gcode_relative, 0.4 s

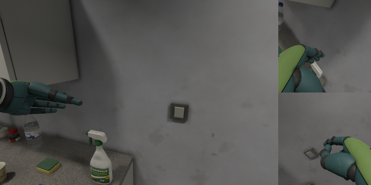R 463 -116 1428, -1 94 -34, 100 3 5, 0, tips 33 81 94, 29 110 121, 5 39 68, -10 38 60, -23 37 57. L 272 404 1392, 88 -21 -42, -17 -98 13, 96, tips 15 12 123, 21 -106 124, 4 -106 125, -13 -107 122, -28 -104 102. Camera 124 56 1501, 77 58 -26, 60 -80 0

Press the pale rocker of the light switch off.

T1 G91 G1 X3.3 Y17.1 Z-11.7 A-0.9 B-1.9 C-2.2 S0.0
T1 M100 (thumb) 0.3 -3.0 0.7
T1 M100 (middle) 0.1 0.7 -2.2
T1 M100 (little) 0.3 -0.2 -1.0
